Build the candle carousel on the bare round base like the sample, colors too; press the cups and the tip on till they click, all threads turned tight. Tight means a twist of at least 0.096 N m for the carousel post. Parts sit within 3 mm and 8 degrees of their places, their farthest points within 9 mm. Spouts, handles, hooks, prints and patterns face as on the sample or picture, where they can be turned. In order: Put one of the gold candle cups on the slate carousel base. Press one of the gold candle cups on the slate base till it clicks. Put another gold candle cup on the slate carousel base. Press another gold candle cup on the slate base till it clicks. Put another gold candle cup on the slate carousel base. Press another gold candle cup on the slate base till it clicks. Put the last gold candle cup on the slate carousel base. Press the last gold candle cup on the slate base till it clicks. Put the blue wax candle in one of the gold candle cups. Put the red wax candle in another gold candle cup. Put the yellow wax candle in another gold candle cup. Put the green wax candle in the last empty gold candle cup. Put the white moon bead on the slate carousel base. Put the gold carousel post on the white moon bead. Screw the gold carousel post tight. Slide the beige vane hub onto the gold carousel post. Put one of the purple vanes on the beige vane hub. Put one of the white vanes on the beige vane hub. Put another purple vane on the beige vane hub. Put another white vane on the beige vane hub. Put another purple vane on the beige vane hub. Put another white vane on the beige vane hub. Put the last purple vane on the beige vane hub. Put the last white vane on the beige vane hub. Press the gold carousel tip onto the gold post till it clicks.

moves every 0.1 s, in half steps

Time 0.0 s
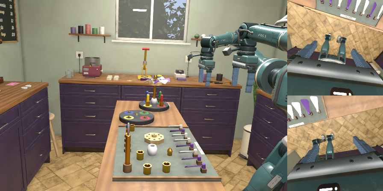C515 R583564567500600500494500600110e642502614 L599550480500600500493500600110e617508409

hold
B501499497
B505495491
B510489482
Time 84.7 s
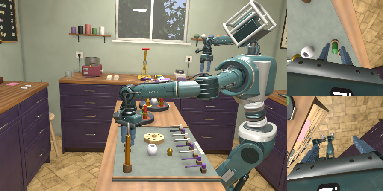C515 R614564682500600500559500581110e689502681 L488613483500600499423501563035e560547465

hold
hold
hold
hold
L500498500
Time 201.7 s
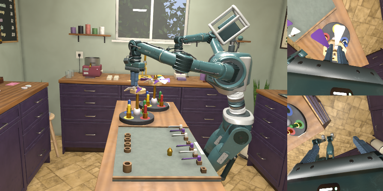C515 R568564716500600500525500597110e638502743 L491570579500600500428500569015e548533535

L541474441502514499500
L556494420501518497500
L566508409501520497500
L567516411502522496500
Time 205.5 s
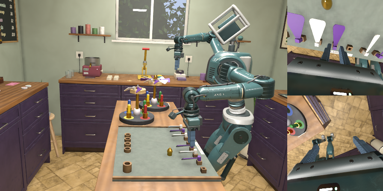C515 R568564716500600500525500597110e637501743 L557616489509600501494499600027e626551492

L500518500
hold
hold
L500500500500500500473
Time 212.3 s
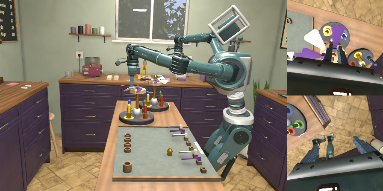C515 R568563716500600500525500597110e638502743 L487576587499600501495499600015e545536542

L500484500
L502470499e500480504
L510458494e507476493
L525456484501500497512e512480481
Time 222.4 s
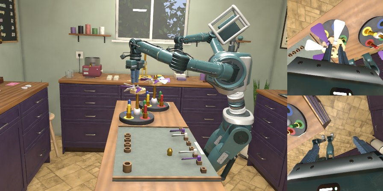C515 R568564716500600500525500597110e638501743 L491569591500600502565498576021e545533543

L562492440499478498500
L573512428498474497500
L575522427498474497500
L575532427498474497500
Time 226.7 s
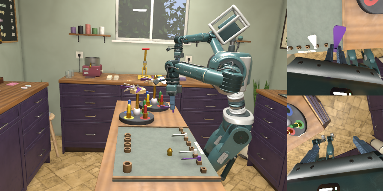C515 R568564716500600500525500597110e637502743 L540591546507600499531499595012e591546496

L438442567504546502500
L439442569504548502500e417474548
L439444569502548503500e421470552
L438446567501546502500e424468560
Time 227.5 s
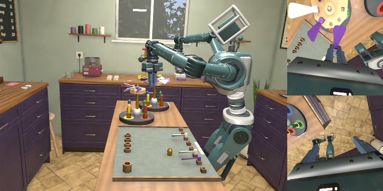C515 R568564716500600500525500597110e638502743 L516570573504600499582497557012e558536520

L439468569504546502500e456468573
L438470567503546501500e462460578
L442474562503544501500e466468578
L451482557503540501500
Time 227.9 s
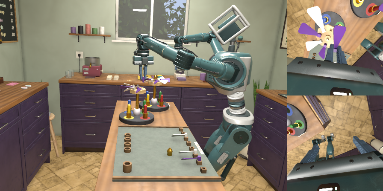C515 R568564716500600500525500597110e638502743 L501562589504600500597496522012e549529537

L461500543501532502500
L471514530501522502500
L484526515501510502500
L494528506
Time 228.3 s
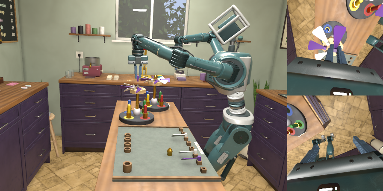C515 R568564716500600500525500597110e637502743 L495564596503600500600497505012e545529546

L500520500
L501508497500500500500
hold
hold
hold
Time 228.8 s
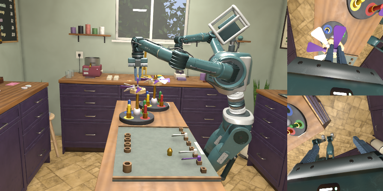C515 R568564716500600500525500597110e637502743 L495567596503600500600497505012e545531545

L500512500501496502500
L500526500504494502500
L500534500
L500536500501498502500
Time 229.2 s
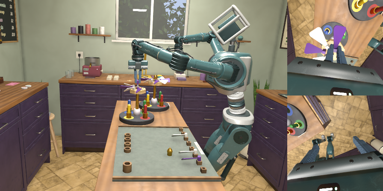C515 R568564716500600500525500597110e637502743 L495571596502600502600498508012e545533543

L500534500
L500530500
L499532498499500498500
L499534498
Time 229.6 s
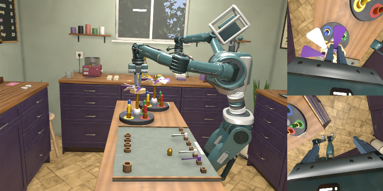C515 R568563716500600500525500597110e638502743 L495576596501600502600499508012e545536542

L499528498
hold
L499516498
L499510498
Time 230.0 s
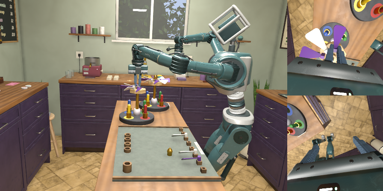C515 R568564716500600500525500597110e637502743 L495577596501600502600499508012e545536542

L499504498
L499500498e501492502
L499498498
hold
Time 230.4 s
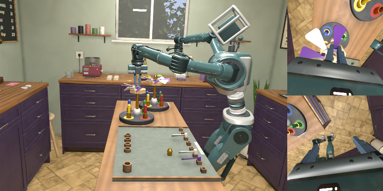C515 R568564716500600500525500597110e638502743 L495577596502600502600498509012e545535542

hold
L502498499500504500500
L502498499500508500500
L502498499
L502500499498502501510
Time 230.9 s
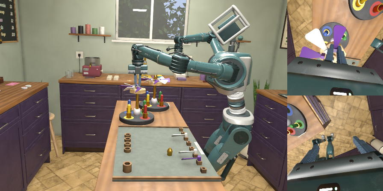C515 R568564716500600500525500597110e638502743 L495577596502600502600498505012e545535542

L502500499498500501503
L500496500
L500482500
L502468499
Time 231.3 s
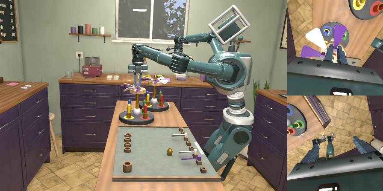C515 R568564716500600500525500597110e638502743 L495575596502600502600498505015e545534542

L508456490500494500500
L518456477500486500512
L534476453497474499500
L548502434497464499500
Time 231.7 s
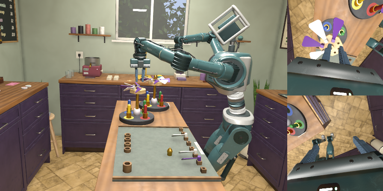C515 R568564716500600500525500597110e638502743 L498567593501600502599499512024e548532537

L555522425497458499500e544510416
L556530424497456499500
L556534424496456498500
L556538424498456497500
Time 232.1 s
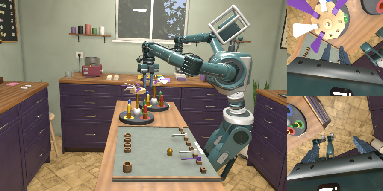C515 R568564716500600500525500597110e637502743 L511573575501600499589499545027e558535520

L556540424499458498500
L556538424497458499500
L556538424496458498500
L556538424498456497500
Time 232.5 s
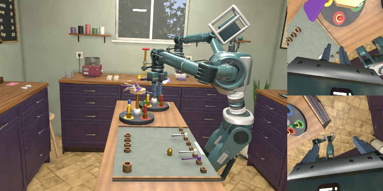C515 R568564716500600500525500597110e638502743 L523581559502600499571499571027e572541506

L556538424498456497500
L556538424498458497500
L556538424498458497500
L556538424498458497500
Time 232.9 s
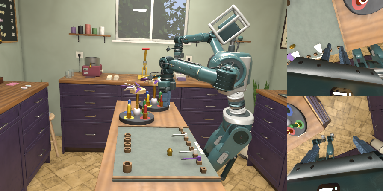C515 R568564716500600500525500597110e638502743 L535590543505600499545499590027e590545497

L558540423498458497500
L556540424498456497500e592518480
L557540426498456497500e589518487
L554542428498460497500e585514492
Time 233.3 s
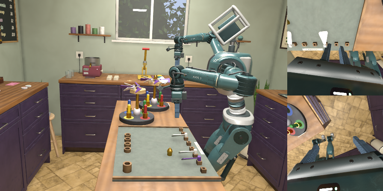C515 R568564716500600500525500597110e638502743 L547598527507600500514499599027e609549492

L546548438499466498500e572510497
L537552453499474498500
L521548473499486498500
L508538490500494500500
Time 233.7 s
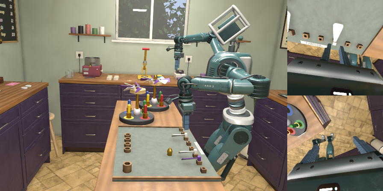C515 R568564716500600500525500597110e638502743 L555609517509600501494500600027e621550492

L500520500
L500506500
hold
hold
hold
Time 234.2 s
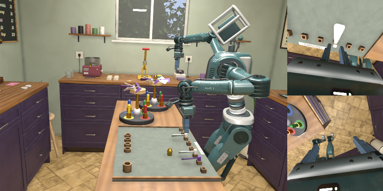C515 R568564716500600500525500597110e638502743 L555611517508600501494499600027e621550492

L498512501
L498526501500502500500
L500532500
L502528499500500500473
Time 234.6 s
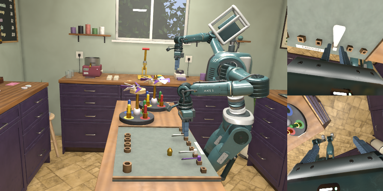C515 R568564716500600500525500597110e638502743 L555616517508600501494499600027e620550492

L500518500
hold
hold
L499498498
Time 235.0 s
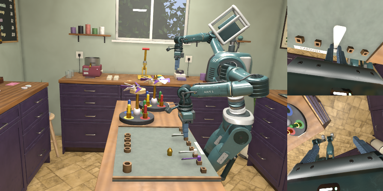C515 R568564716500600500525500597110e638502743 L555618517509600501494499600012e620549492

L499484498
L498464501
L494446506500506500500e498508501
L489438516500514500500
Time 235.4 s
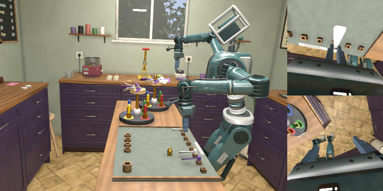C515 R568563716500600500525500597110e638502743 L554610518508600501497499600012e620550492

L476438534500530500500
L464444551500546500500
L453448568501558502500
L448450575501566502500
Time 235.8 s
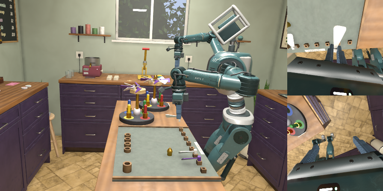C515 R568564716500600500525500597110e637502743 L546597529507600498532500595012e609549492

L446452579501568502500
L444454580503568501500
L443454578504570502500
L446454579504570502500
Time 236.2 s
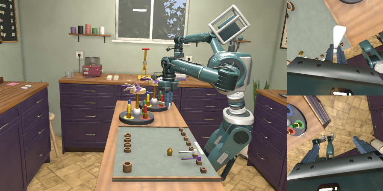C515 R568564716500600500525500597110e637502743 L535587546504600496575499567012e589545497

L446452579503568501500
L444452580503568501500e418468549
L444454580503570501500
L446454579503570501500
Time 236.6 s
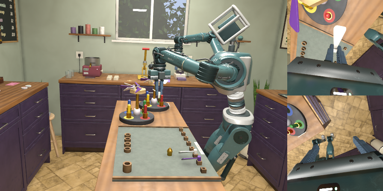C515 R568564716500600500525500597110e637502743 L524578561503600496596499528012e571539507

L446454579504568500500
L446454579504568500500
L446454579503570501500
L446454579503570501500e447468581
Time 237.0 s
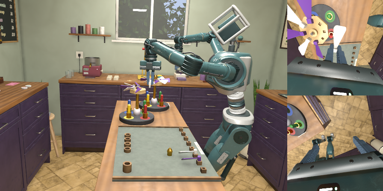C515 R568564716500600500525500597110e637502743 L513568577502600498597498477012e556534522

L450460574502566499500e456468580
L454470566502558499500e469464571
L464490551502546499500e479476556
L474506538503534501500e484492538
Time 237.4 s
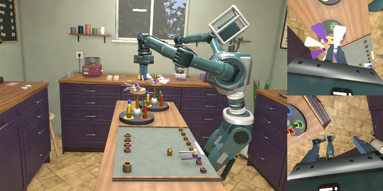C515 R568564716500600500525500597110e638502743 L502562592502600498577497437012e549527538

L486524518501518502500
L496530505500506500500
L500522500
hold
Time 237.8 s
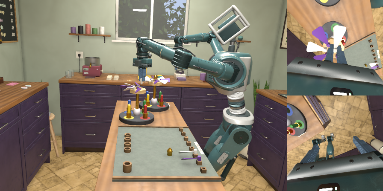C515 R568564716500600500525500597110e638502743 L501567594502600498574497433012e547529539

hold
hold
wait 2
L502512499502500503500
L503526498505500504500
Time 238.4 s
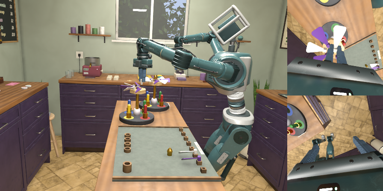C515 R568564716500600500525500597110e638502743 L502569594500600499574499433012e548530539

L503534498
L502534499503500501500
L500534500
L499530498
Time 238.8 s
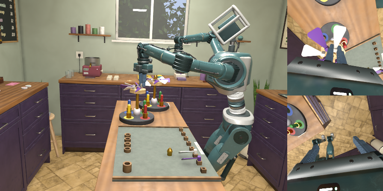C515 R568564716500600500525500597110e638502743 L502575594499600501574501433012e548533536

L500532500
L500534500
L500528500
hold
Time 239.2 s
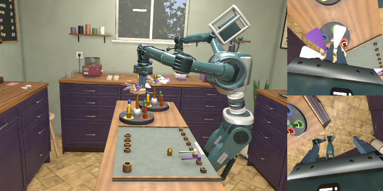C515 R568563716500600500525500597110e637502743 L502577594499600501574502433012e548535535

L499516498
L499510498
L499504498
L499500498
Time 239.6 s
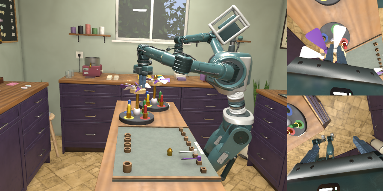C515 R568564716500600500525500597110e638502743 L502577594500600501574501433012e548535536

L500498500
hold
hold
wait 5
L500498500498498501500
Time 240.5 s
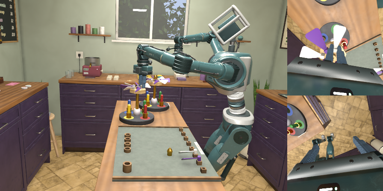C515 R568564716500600500525500597110e638502743 L502577594500600501574501433012e548535536

hold
L500498500500498500510
L500500500500500500503
L500498500
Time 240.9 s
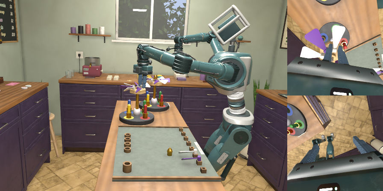C515 R568564716500600500525500597110e638502743 L502576594500600501575501434015e548534536

L500484500e503486501
L501468497
L504458491500494500500
L509458478500488500512
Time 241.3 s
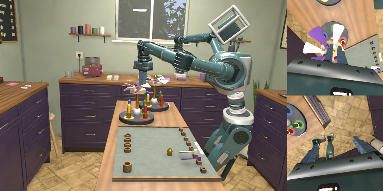C515 R568564716500600500525500597110e638502743 L502570592500600500576501436015e548531536

L520474452500476500500
L530496427498464501500
L536514411498456501500
L537522408498454501500
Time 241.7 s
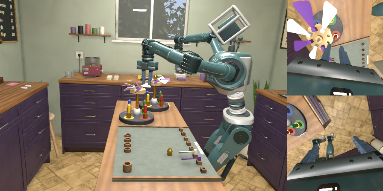C515 R568564716500600500525500597110e638502743 L508569579499600500589501454027e555532524

L538526410498454501500e555514430
L538526410497454499500
L540524409497454499500
L539526407497454499500
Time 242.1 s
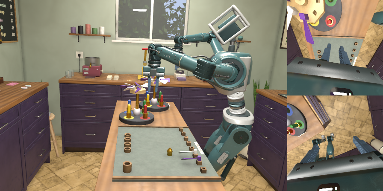C515 R568564716500600500525500597110e638502743 L517575558499600498600501491027e568536510

L537526408497454499500
L537526408499454498500
L539526407497454499500
L540526409497454499500
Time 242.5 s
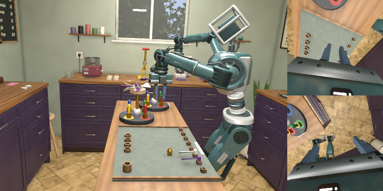C515 R568564716500600500525500597110e638502743 L524580541500600497598501521027e583542499

L540526409497454499500
L538526410497454499500
L537526408497454499500
L538526410499454498500
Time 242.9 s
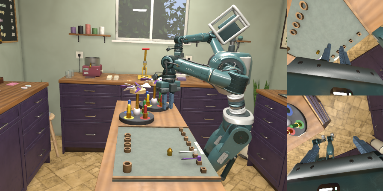C515 R568564716500600500525500597110e638502743 L532586521502600496585501553027e598547494

L540526409499454498500e562520489
L540524409499454498500e558522492
L540526409497454499500e553520495
L538526410496454498500e546516497
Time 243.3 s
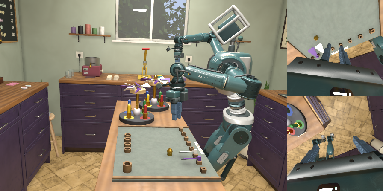C515 R568564716500600500525500597110e638502743 L542592500504600496559500581027e611551492

L538526410498454497500
L538526410499454498500
L540526409499454498500
L540526409497454499500
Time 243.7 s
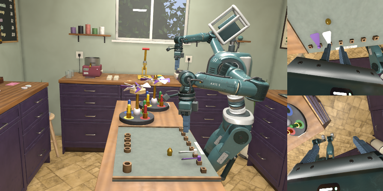C515 R568564716500600500525500597110e638502743 L550598481507600498528500596027e619553492

L538528410497454499500
L538532414499456498500
L531538426499464498500e506508501
L524544445499472498500
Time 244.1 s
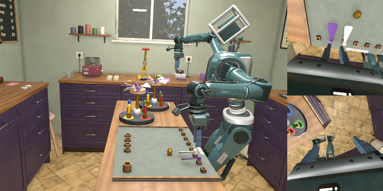C515 R568563716500600500525500597110e638502743 L558605464508600500499500600027e622554492

L513542468499484498500
L504534488
L499520498498500501500
hold
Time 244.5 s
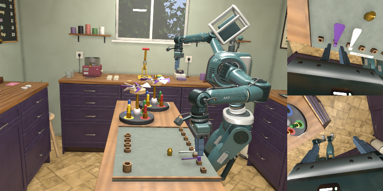C515 R568564716500600500525500597110e638502743 L559611461509600500494500600027e622554492

hold
hold
hold
L500514500501500502500
L498526501503500501500
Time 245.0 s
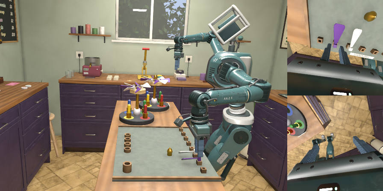C515 R568564716500600500525500597110e637502743 L559612461508600500494500600027e622555492

L500532500
L498530501501500502473
L500520500
hold
